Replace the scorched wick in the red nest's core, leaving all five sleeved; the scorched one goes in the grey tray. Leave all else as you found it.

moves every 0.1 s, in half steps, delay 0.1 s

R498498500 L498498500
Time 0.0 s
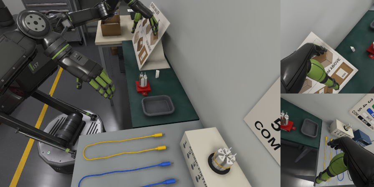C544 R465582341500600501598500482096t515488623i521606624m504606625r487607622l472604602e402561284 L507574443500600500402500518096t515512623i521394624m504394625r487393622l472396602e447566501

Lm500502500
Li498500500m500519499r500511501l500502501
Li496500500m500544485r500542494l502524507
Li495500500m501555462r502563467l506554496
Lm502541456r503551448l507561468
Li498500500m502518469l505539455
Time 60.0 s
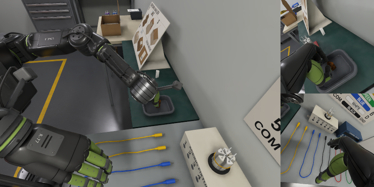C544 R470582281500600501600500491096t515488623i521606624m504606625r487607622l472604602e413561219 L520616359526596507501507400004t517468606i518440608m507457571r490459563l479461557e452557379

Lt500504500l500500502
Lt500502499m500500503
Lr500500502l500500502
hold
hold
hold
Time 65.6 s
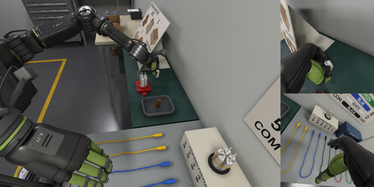C544 R470582282500600501600500491096t515488623i521606624m504606625r487607622l472604602e413561219 L525619415529596497470506405004t517468606i518441607m507457571r490460563l479461557e441556431

Lt500498499r499499498
L498488500
L498474500
L498450498
L498430498e491466498
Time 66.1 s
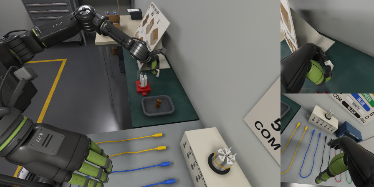C544 R470582282500600501600500491096t515488623i521606624m504606625r487607622l472604602e413561219 L525617415529596497471506405003t518467606i519441608m507457569r490459561l478460555e440555432

L493426495
L490432490
L487438488
L482442483
L457460462502496500500
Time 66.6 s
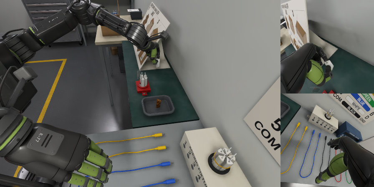C544 R470582282500600501600500491096t515488623i521606624m504606625r487607622l472604602e413561219 L524599413530595497471506405003t518467606i519441608m507457569r490459561l478460555e438547432

L432484439502490500500e498476488
L423492426502488500500e502474479
L425496428502488502500e507480474
L439504443500490502500e509490476
L457512460500492502500
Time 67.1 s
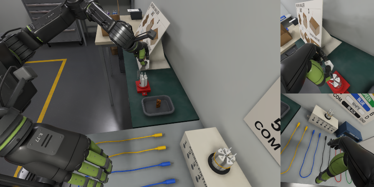C544 R470582281500600501600500491096t515488623i521606624m504606625r487607622l472604602e413561219 L508593398530595501478508403003t518467606i519441608m507457569r490459561l478460555e437540428

L478510482
hold
L498498500
hold
L498498500
L498500500498498500500
